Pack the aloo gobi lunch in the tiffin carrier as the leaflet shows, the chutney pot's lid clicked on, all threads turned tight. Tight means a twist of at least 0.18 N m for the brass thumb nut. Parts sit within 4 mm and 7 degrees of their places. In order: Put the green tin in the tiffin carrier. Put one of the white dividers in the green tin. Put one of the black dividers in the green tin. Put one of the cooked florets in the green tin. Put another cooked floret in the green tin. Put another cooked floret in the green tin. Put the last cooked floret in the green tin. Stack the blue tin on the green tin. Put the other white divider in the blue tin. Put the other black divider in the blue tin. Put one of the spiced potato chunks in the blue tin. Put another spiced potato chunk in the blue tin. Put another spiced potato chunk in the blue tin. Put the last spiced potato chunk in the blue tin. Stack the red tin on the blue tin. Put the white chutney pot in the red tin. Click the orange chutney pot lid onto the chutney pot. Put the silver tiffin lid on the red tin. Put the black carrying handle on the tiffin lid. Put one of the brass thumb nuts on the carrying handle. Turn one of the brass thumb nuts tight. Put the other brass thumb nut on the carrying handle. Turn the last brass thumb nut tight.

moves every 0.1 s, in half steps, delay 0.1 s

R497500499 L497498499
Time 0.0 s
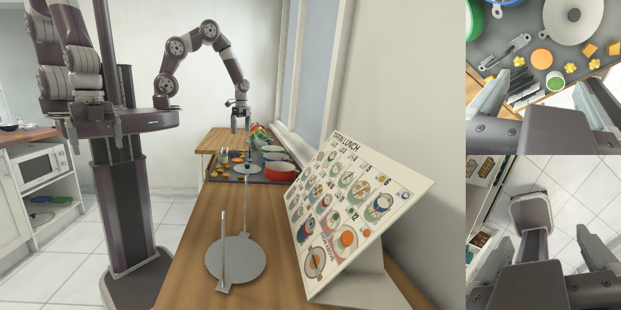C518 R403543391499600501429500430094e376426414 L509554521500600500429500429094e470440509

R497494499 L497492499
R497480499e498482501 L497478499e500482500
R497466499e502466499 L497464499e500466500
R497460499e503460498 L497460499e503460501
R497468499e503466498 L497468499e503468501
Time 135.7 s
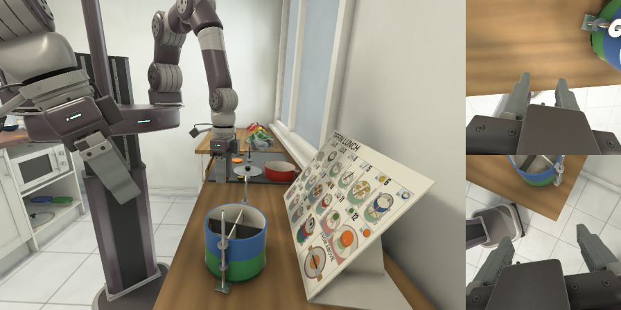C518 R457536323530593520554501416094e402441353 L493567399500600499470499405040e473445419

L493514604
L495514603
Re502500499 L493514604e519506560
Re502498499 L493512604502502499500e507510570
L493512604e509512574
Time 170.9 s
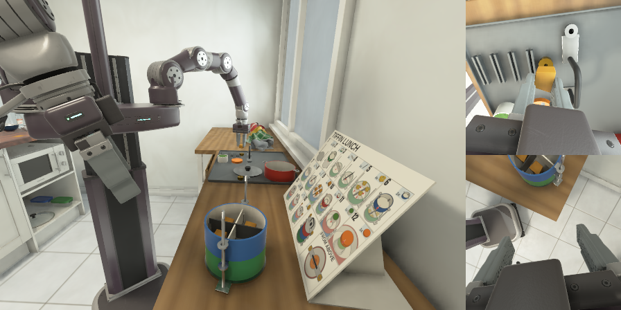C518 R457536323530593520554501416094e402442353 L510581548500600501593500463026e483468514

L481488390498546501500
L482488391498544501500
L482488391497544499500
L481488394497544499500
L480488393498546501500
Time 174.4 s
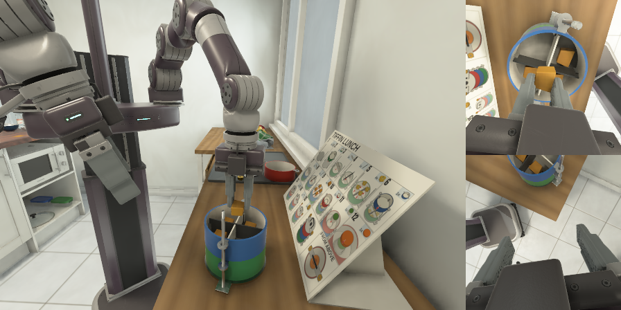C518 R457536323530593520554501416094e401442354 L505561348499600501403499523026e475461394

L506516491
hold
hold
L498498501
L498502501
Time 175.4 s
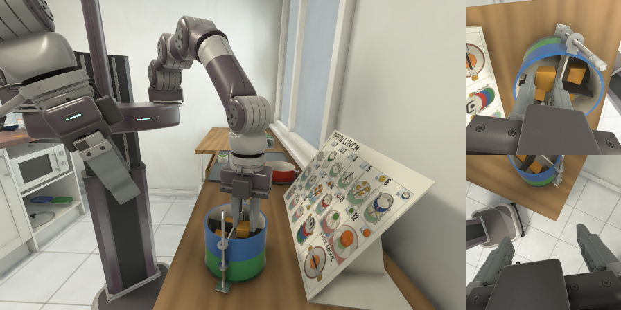C518 R457536323530593520554501416094e401442354 L508571344500600500404500529026e476472391

L499530503
L499522503
L498514501
L498504501
hold
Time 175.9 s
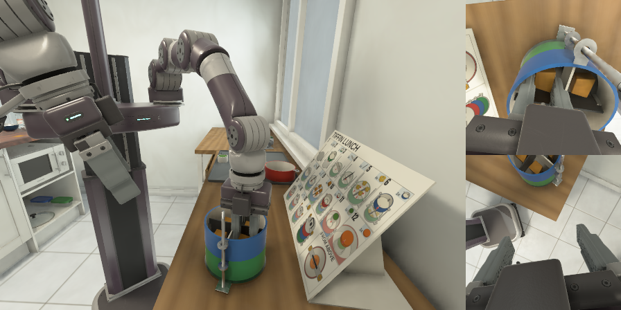C518 R457536323530593520554501416094e401442354 L508579344500600500404500529026e477478390

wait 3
L499498503
hold
L498498504
L498498504
hold
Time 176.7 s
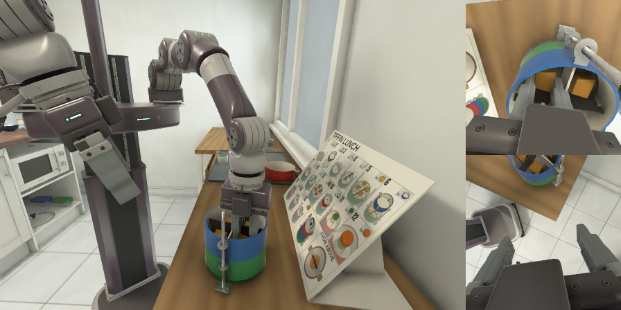C518 R457536323530593520554501416094e401442354 L508579345500600500404500529026e477478390

L499498503500500500503
hold
L498494501
L498472501
L499446503
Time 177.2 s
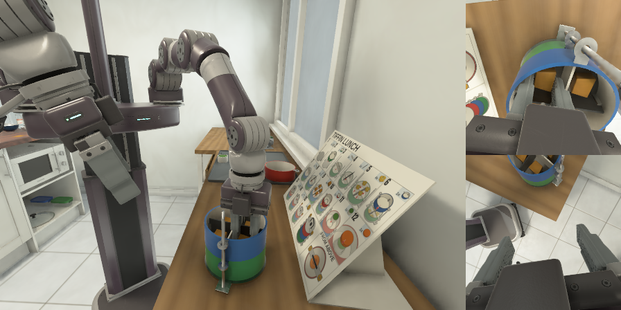C518 R457536323530593520554501416094e401442354 L508579345500600500404500529029e477478390

L501428504
L504422509500498500500
L516422528500492500500
L531430549501484502491
L544462569501476502500
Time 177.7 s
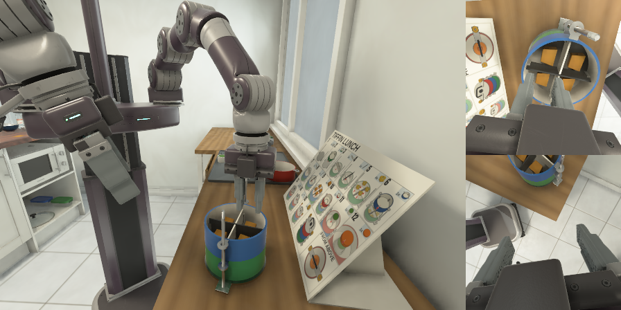C518 R457536323530593521554501416094e401442354 L511559349501600499403501525029e476463394

L552496583501472502500
L549510590500472500500
L541516593500472500500
L535516597502470499500
L527516600502470499500
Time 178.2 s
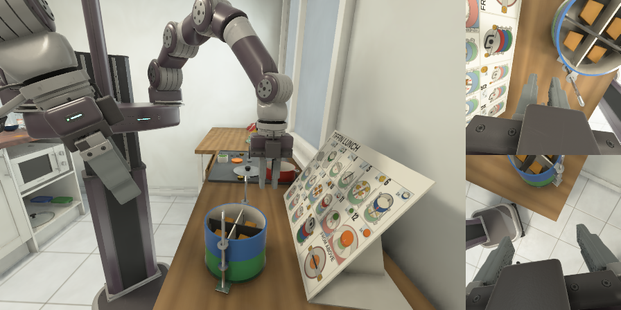C518 R457536323530593520554501416094e401442354 L523559372500600499400500499020e485454406

L522516601502472499500
L520516600501472502500
L520516600501472502500
L520516600502472499500
L521516602502472499500
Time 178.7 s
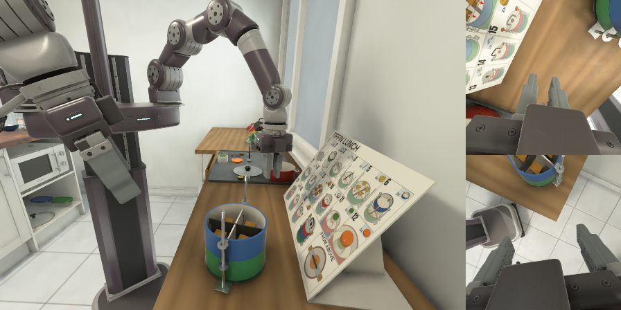C518 R457536323530593520554501416094e401442354 L530564399500600499404499472020e492451420

L518516601502472499500
L517516600502472499500
L520516600502472499500
L521516602502472499500
L519518599503472501500
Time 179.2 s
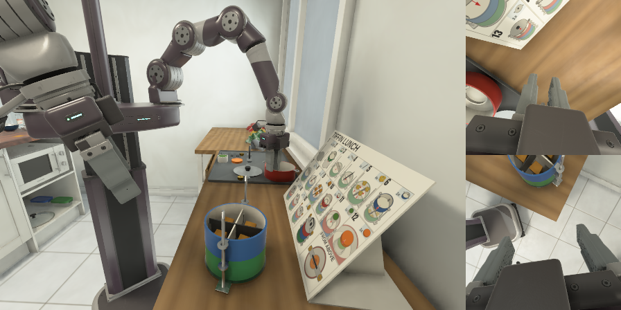C518 R457536323530593520554501416094e401442354 L536569427500600499415500447020e499452435

L519518599503470501500
L519516599502472499500
L519514596502474499500
L517514590502474499500
L513510569502480499500
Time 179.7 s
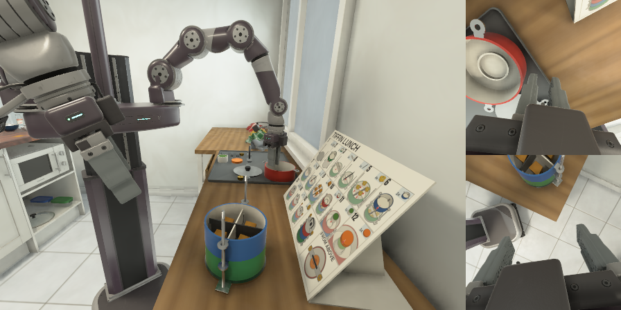C518 R457536323530593520554501416094e401442354 L541574453500600500432500427020e504456452

L506506544502488499500
L503500522502494499500
hold
hold
hold
